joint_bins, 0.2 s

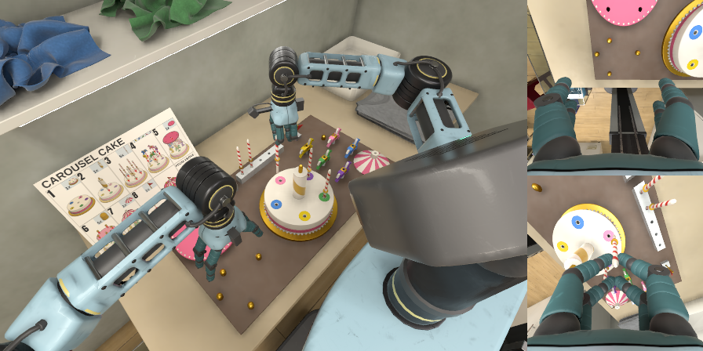R joints 101 53 -91 98 -83 97 -105, 491 -246 1104, 1 -1 -100, 87 -50 2, 2, tips 18 -9 131, 19 10 131, -19 5 130, -19 -6 130. L joints 103 37 -85 124 -74 95 -2, 339 76 1119, 0 0 -100, 0 -100 0, 112, tips 19 66 131, 19 -66 131, -19 -66 131, -19 66 131. Torso joints 761. Base. Camera 97 168 1664, 47 -39 -79, -69 -72 -6

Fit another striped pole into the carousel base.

126 132 128 136 127 125 132 0 128 128 128 128 128 128 128 128 128 128 128 128 128 128 128 128 128 128 128 255 128 128 128 128 128 128 128 128 128 128 128 128 128 128 128 128
